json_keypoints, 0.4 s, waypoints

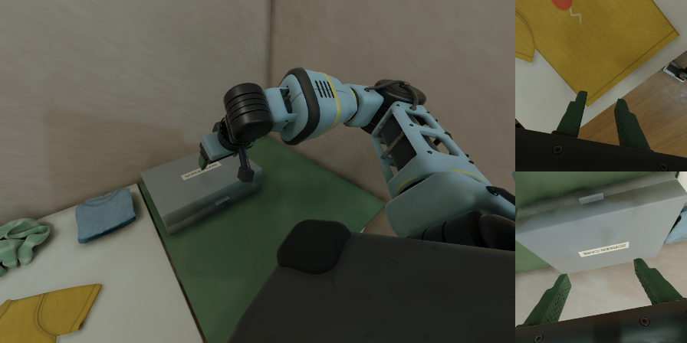R 511 -338 999, 64 -17 -75, 25 97 -1, 83. L 423 300 946, 21 0 -98, -92 -34 -20, 37. Base. Head -53 37. Camera 185 -69 1267, 48 -64 -60, -80 -60 0
{"right": {"points": [434.9, -317.5, 1089.3, 498.6, -387.8, 999.6, 524.1, -288.3, 998.5]}, "left": {"points": [397.5, 300.2, 1063.5, 396.3, 290.0, 940.5, 448.8, 309.5, 951.7]}, "base": [0.0, 0.0, 0.000], "head": [-0.926, 0.648]}

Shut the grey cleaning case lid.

{"done": true}
